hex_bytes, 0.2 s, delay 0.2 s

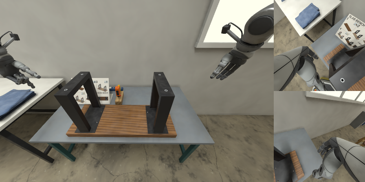R 394 216 414, -34 94 3, 80 27 53, 62, tips 12 12 134, 25 90 135, 6 90 135, -11 91 131. L -530 248 407, 61 79 -1, 79 -61 -9, 73, tips 9 10 133, 17 -111 135, 6 -47 80, -11 -43 72. Base. Head -2 37. Camera 1431, 0 61 79, 100 0 0

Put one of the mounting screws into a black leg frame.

8167FE80880080080067280080080080080080080080080080080080080F7EA8028008008004C18008008008008008008008008008008008009188BC6F8800800
